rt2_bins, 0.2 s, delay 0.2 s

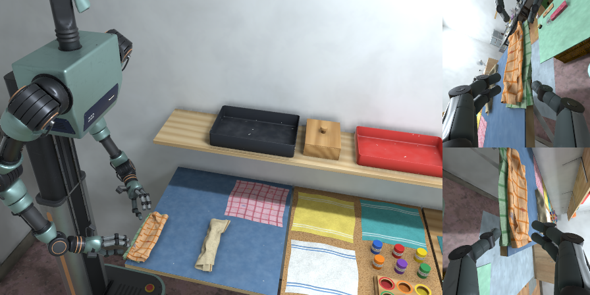R 178 -110 816, 75 51 -42, 50 0 87, 51, tips 0 -35 146, 12 34 147, -12 33 147. L 176 90 814, 63 -71 -32, -46 -1 -89, 51, tips 0 35 146, 12 -33 147, -12 -33 146. Base. Camera 754 -1015 1975, -18 80 -56, 97 23 2

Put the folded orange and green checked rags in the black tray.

0 128 128 128 128 128 128 151 128 128 128 128 128 128 128 128 128 128 128 128 128 128 128 151 128 128 128 128 128 128 128 128 128 128 128 128
